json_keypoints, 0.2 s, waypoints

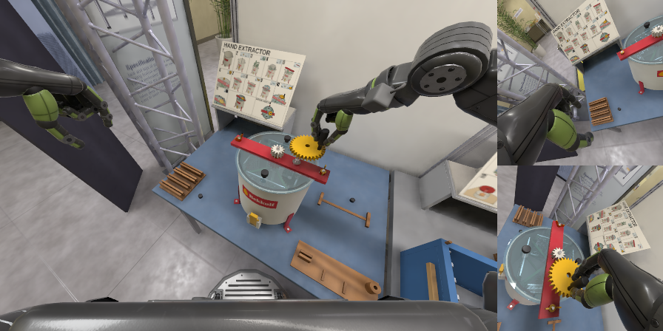R 418 -187 1123, 1 -1 -100, 82 57 0, 10, tips 16 32 125, 24 56 125, 7 58 125, -10 43 56, -22 42 51. L 357 301 1192, -1 0 -100, -96 27 1, 33, tips 15 -14 124, 15 -80 125, 6 -44 74, -10 -40 66, -21 -39 59. Base. Camera 99 0 1397, 64 0 -77, 0 -100 0
{"right": {"points": [416.6, -186.1, 1242.5, 405.2, -195.9, 1122.5, 429.8, -178.9, 1122.5], "thumb": [15.8, 32.2, 124.6], "index": [24.5, 56.4, 125.1], "middle": [6.6, 58.0, 125.3], "ring": [-10.1, 42.7, 55.5], "little": [-21.9, 42.0, 50.9]}, "left": {"points": [358.1, 301.0, 1312.2, 331.9, 308.7, 1192.4, 382.7, 294.2, 1192.0], "thumb": [14.8, -13.7, 124.1], "index": [14.7, -79.6, 125.3], "middle": [6.4, -43.6, 74.2], "ring": [-9.9, -40.2, 66.0], "little": [-21.1, -39.2, 59.5]}, "base": [0.0, 0.0, 0.000]}

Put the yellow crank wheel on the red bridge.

{"right": {"points": [414.1, -177.2, 1225.8, 406.5, -184.1, 1105.8, 422.8, -172.5, 1105.7], "thumb": [15.8, 45.2, 120.6], "index": [22.5, 51.5, 123.1], "middle": [5.6, 50.0, 121.3], "ring": [-10.6, 42.3, 55.8], "little": [-21.4, 41.8, 51.2]}, "left": {"points": [357.7, 301.5, 1312.4, 331.8, 309.1, 1192.6, 382.2, 294.8, 1192.2], "thumb": [14.9, -13.8, 124.1], "index": [14.7, -79.5, 125.3], "middle": [6.4, -43.6, 74.3], "ring": [-10.0, -40.1, 65.5], "little": [-21.6, -39.5, 59.3]}, "base": [0.0, 0.2, 0.000]}
